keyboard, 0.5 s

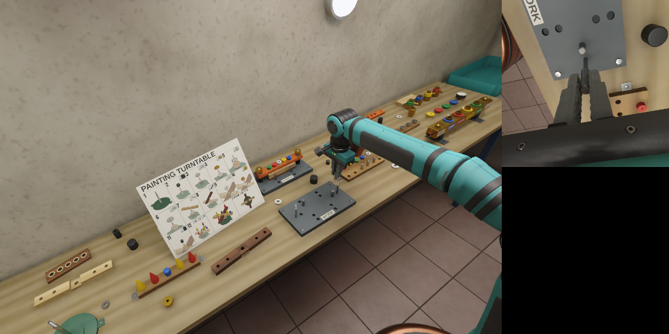R 259 699 766, 0 100 0, -51 0 86, 11. Base. Camera 840, -7 64 77, 99 11 0

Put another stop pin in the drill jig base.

> a74 f29 s76 x11
